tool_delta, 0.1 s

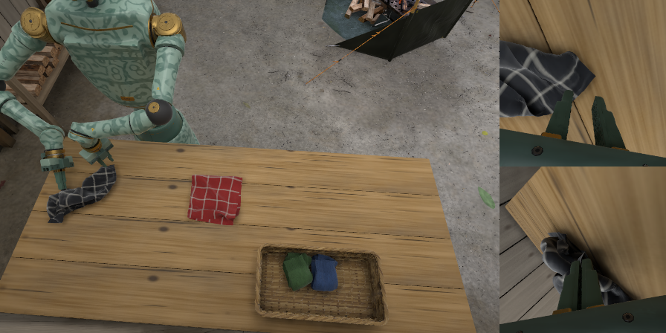R -767 1084 489, 12 57 -81, 25 77 58, 2. L -590 1050 589, 0 100 0, 60 0 80, 25. Base. Camera 1900, 1 88 48, 100 -1 0

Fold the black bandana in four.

R500500500500500500498 L506494518500500497500 B500500500
